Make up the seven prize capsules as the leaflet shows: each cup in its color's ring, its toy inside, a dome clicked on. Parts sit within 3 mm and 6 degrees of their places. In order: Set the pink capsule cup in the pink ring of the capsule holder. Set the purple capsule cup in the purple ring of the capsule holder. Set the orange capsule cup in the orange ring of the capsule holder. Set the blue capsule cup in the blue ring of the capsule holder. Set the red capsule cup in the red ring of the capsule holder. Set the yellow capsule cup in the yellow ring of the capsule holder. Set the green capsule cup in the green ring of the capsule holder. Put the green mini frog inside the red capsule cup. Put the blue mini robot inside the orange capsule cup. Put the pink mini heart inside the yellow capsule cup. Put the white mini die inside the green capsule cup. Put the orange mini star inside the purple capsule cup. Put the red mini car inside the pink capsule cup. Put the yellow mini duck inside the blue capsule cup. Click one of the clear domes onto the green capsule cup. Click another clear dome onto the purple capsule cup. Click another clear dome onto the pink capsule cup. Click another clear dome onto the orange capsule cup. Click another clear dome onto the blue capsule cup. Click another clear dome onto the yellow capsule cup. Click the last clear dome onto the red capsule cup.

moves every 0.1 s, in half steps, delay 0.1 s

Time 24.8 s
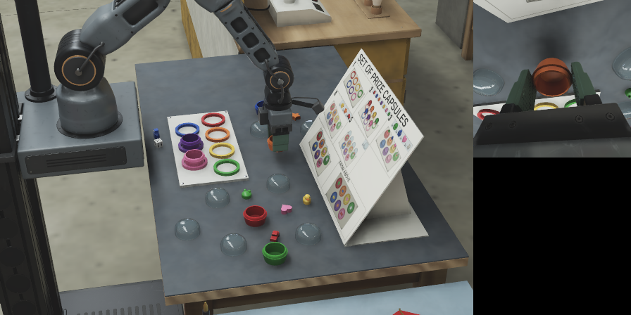C533 R519759670500600500515500401052e464644665

R436466539
R418486552
R408496558
R405500562
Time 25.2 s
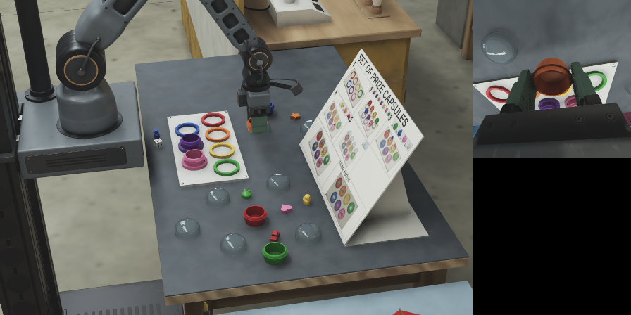C533 R502755680500600500515500401052e454635670

R404502560
R416504553
R430508544
R456514528
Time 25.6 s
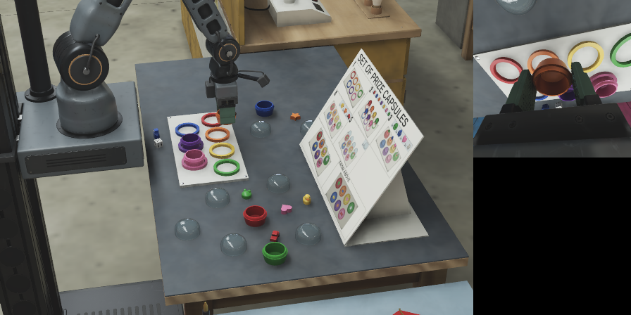C533 R484755692500600500515499401052e446630676

R478516514
R493510505
hold
hold
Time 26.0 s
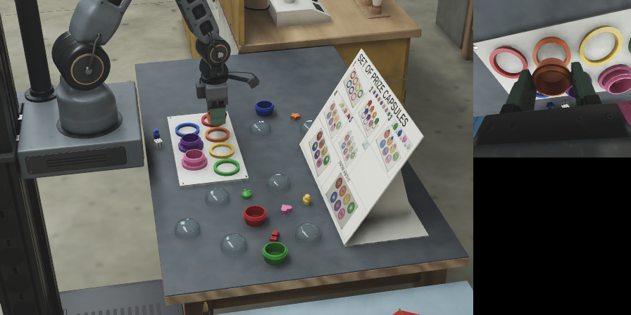C533 R481757693500600500515500401052e446631678

R500500500
R500504500
R500518500
R503534501
R503542501
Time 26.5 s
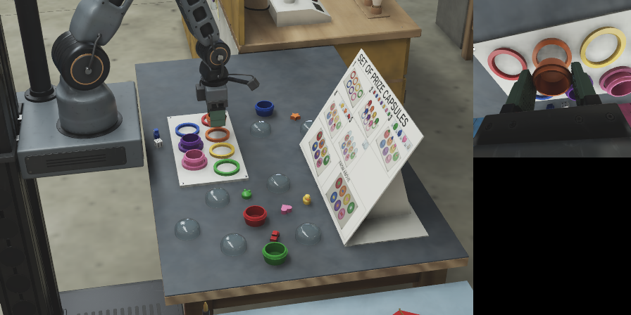C533 R481761693500600500515500401052e449633679

R502542499
R500532500
R500518500500500500511
R500508500
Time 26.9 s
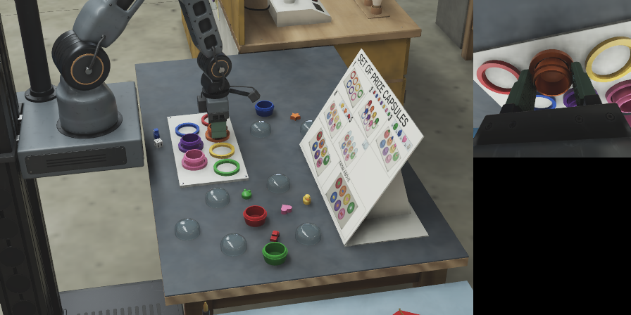C533 R481768694500600500515500401052e455638681

hold
hold
hold
hold
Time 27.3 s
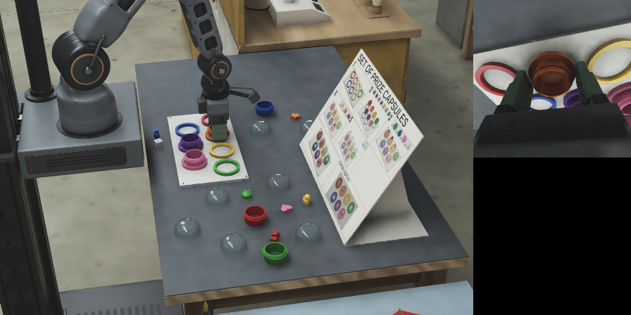C533 R481769693500600500515500401063e455638682

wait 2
R500484500
R500466500500500500509
R504444505
R513434514
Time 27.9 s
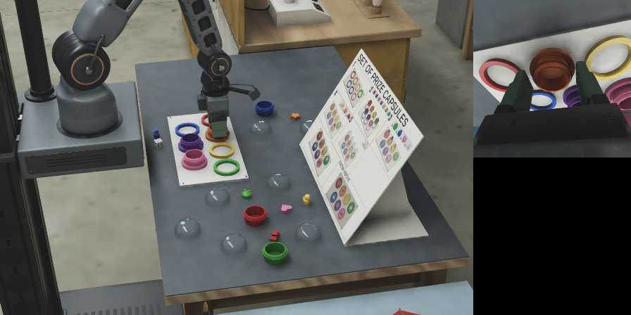C533 R482764694500600500515500401063e450634679

R532448534
R551470552
R569488568
R578494577
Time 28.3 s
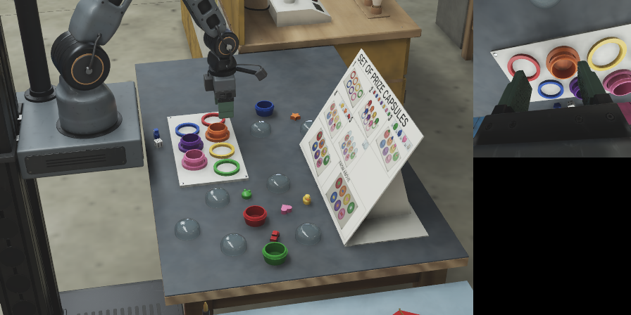C533 R490754702500600500515500401072e449634682

R579498579
R578500577
R569504568
R556506556
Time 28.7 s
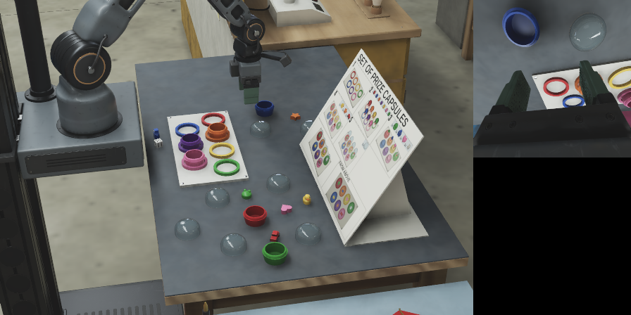C533 R507754719500600499515499401072e457644690

R536510537
R519514518
R507512506
hold
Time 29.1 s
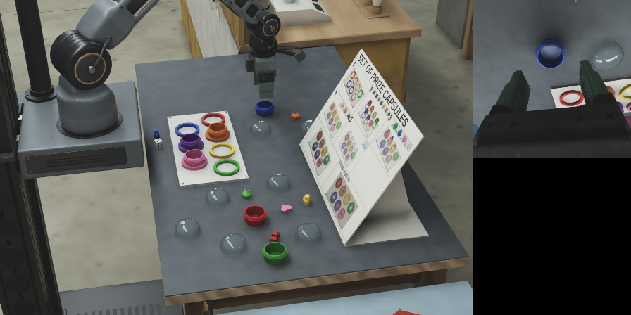C533 R514756726500600499515499401072e460649693

hold
hold
R500512500
R501526502
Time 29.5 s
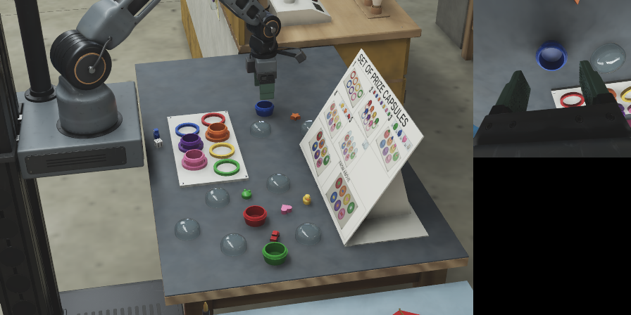C533 R514758726500600500515500401072e460650693

R501540502
R500548500
R500546500
R500536500
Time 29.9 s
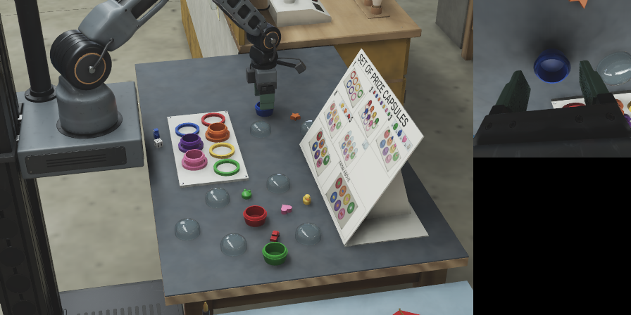C533 R514767726500600500515500401072e463656695

R500524500
R500514500
hold
hold
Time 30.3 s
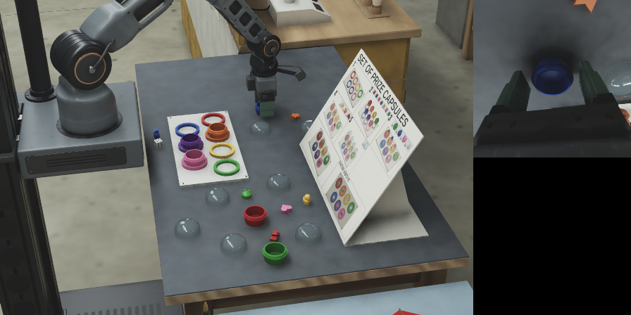C533 R514771726500600500515500401072e464658696

R499500498500500500478
hold
R500500500
hold
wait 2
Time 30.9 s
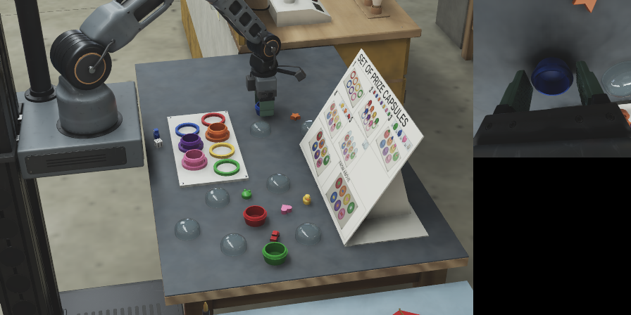C533 R514771726500600500515500401055e464658696

hold
hold
hold
R500500500500500500497
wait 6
R500484500
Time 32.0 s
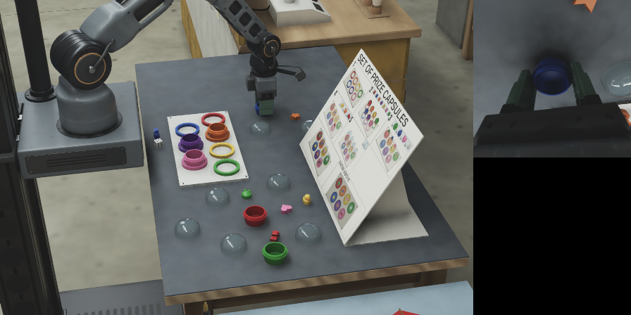C533 R514771726500600500515500401052e464658696

R497466499
R489442494500506500500
R475430487500514500500
R453440477500518500500
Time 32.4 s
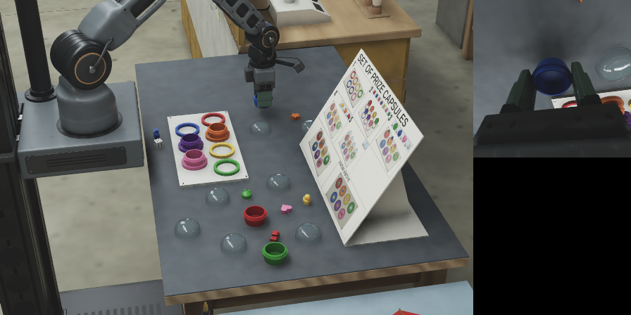C533 R511759725500600500510500401052e460649693

R433464466501522502500
R416484459501524502500
R405494453500528500500
R399500451500528500500
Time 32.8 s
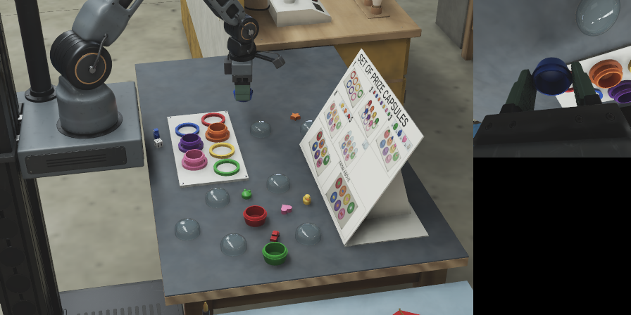C533 R494754716500600500492500400052e449637688

R399502451500528500500
R400502452501528502500
R403502453499526503500
R413504457498520501500
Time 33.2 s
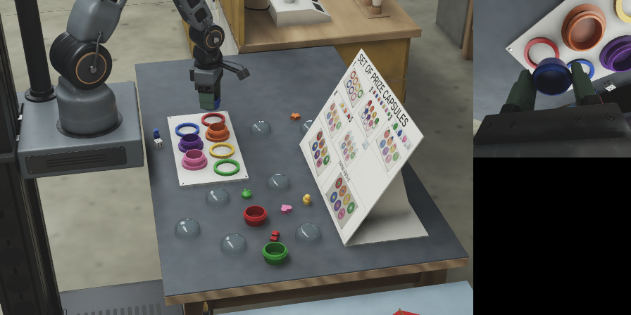C533 R472754706500600500471500404052e439629683

R430508465500516500500
R455514478
R478516490499504503500
R494510496
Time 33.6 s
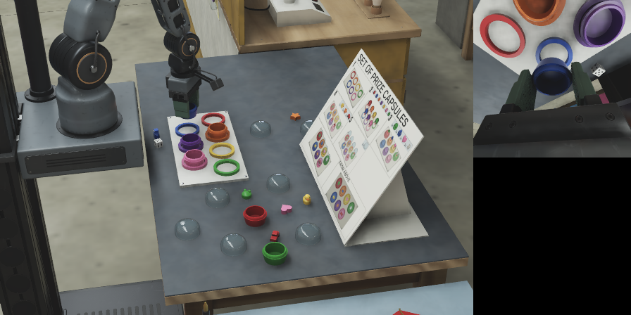C533 R461757700500600500464500407052e437627682

hold
hold
R500500500
R500504500
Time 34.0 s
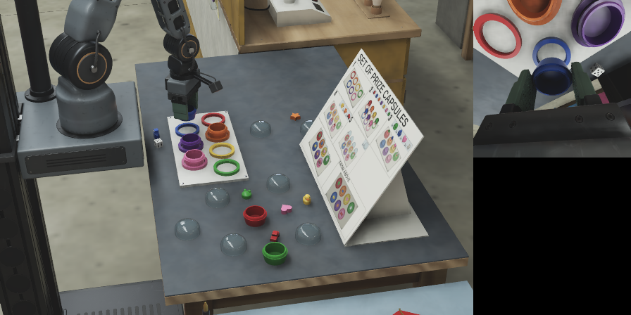C533 R461757700500600500464500407052e437627682

R500518500
R500532500
R502542499
R502542499
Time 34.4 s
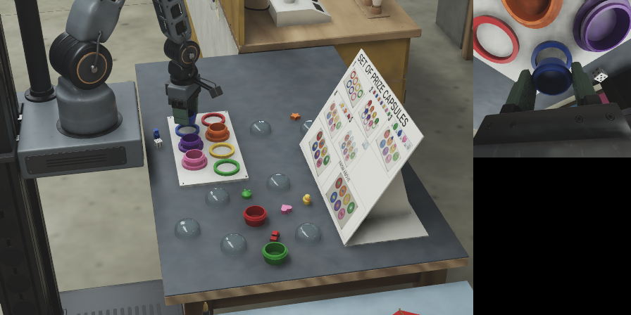C533 R461763700499600500464500407052e442632686

R500530500
R500518500502500499511
R500508500
hold
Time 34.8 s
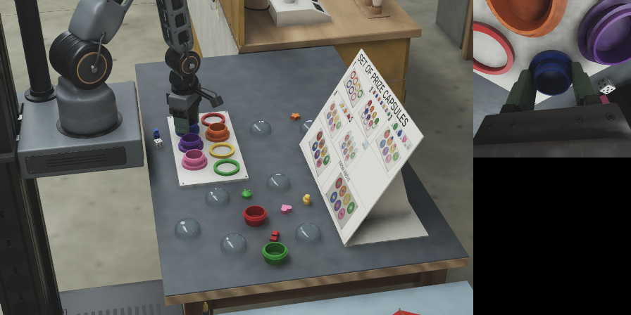C533 R461768700500600501464500407057e446635689

hold
hold
hold
R500482500
R501464497497500499509
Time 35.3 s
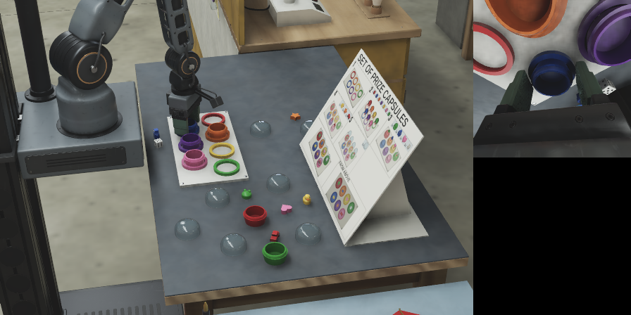C533 R461767700500600501464501407063e445634688

R504448485
R514440468500500500500
R529450437
R540470408
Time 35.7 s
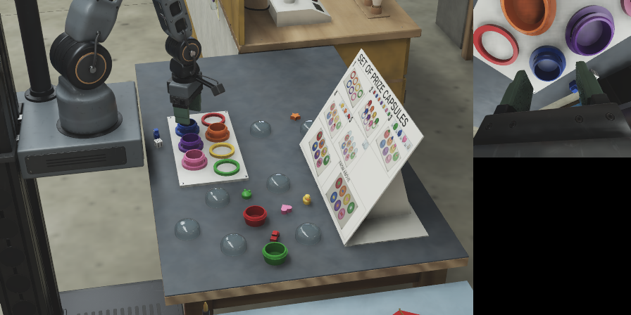C533 R464755693500600500464500407071e437626677

R547486394
R547494389
R549500389
R549502389
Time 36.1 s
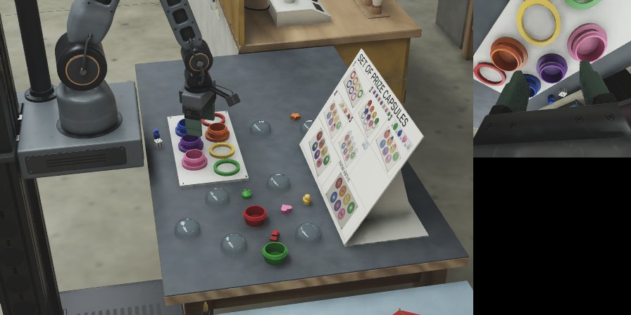C533 R474753670500600501464501407072e440625664

R548502387
R548500387
R550500386
R551500388
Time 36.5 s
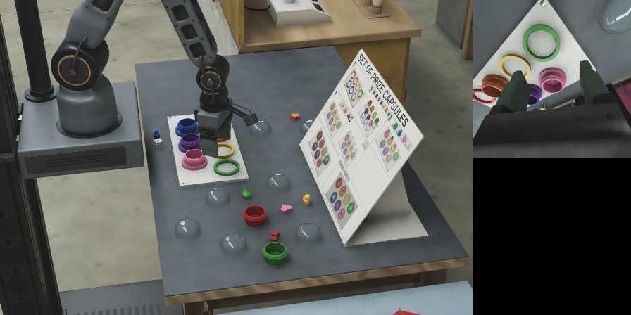C533 R485753646500600501464501407072e445628652

R549500389
R549502389
R549502389
R549502389497500499500
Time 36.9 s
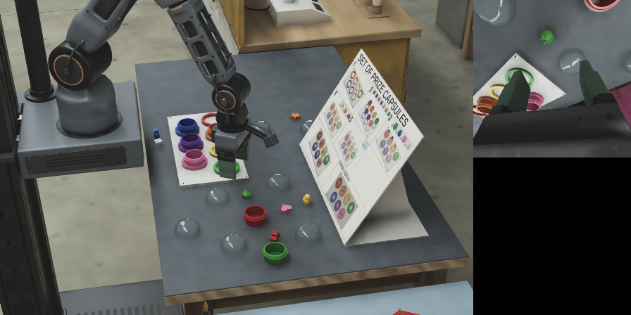C533 R495753622500600501464501407072e450634641

R544506402
R536510418
R525514443
R514516468
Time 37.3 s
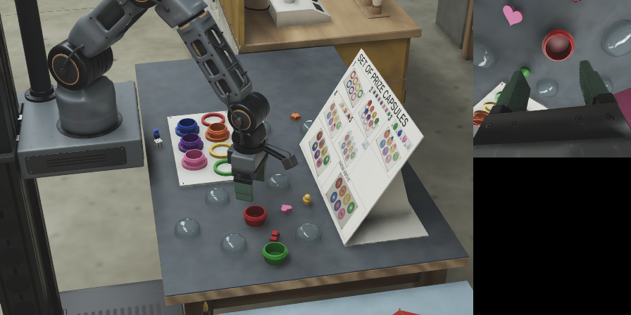C533 R503755604500600501464501407072e454640632

R506510489
R503504497
hold
hold
R500512500
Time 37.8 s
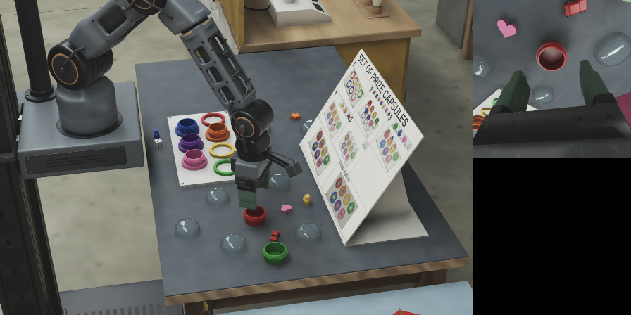C533 R504757603500600500464500407072e455642631

R501526502
R501542502
R500548500
R500544500
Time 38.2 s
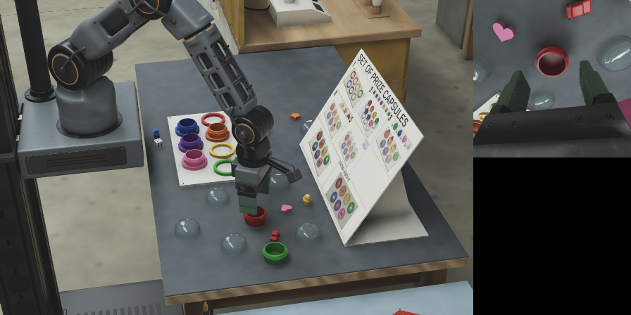C533 R504763603500600500464500407072e459646629

R500536500498500501500
R500524500
R500514500
R500506500
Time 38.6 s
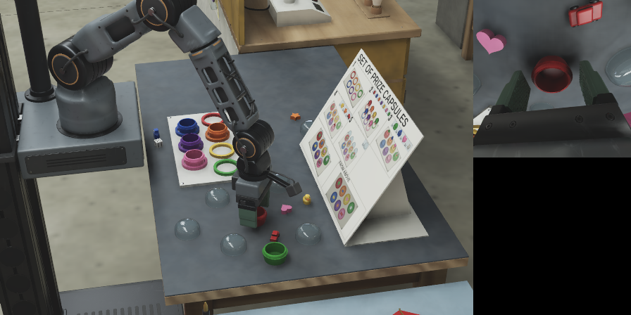C533 R504770603500600500464500407072e461650628

hold
R500500500
R500500500500500500477
hold
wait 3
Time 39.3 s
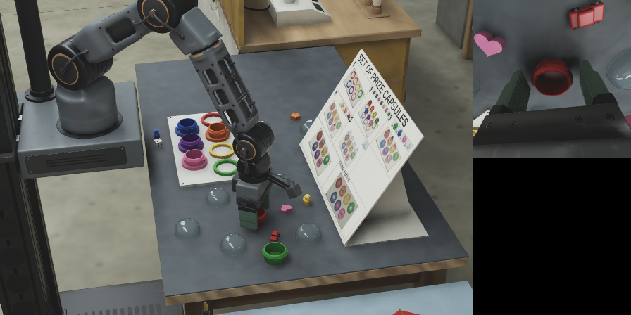C533 R504771603500600500464500407067e461650628

hold
hold
hold
hold
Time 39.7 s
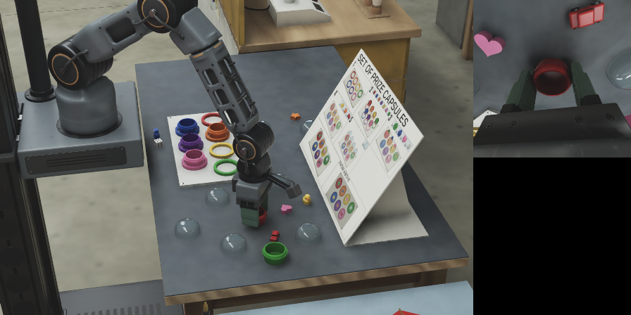C533 R504771603500600500464500407051e461650628

hold
R499482503
R499460507
R492440527
R488432551
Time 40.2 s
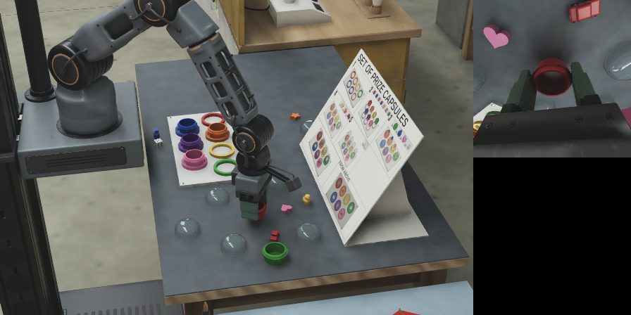C533 R503763605500600499464500407051e458645631

R481446581
R475468605
R472486620
R473494621503500501500
